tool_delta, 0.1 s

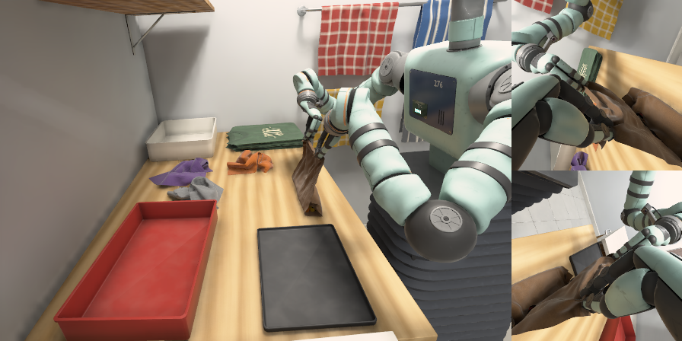R 149 313 885, -30 91 -28, 33 -17 -93, 0, tips 11 36 104, 19 42 106, 3 36 104. L 159 304 734, -35 92 19, -16 14 -98, 0, tips 13 -33 105, 18 -42 105, 4 -40 105. Base. Camera 1258, -2 43 90, 100 5 0

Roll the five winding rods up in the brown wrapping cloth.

R506501499500499500500t504526486i496480489m501494496 L507498499500500500500t503470485i498519490m500509494 B500500500
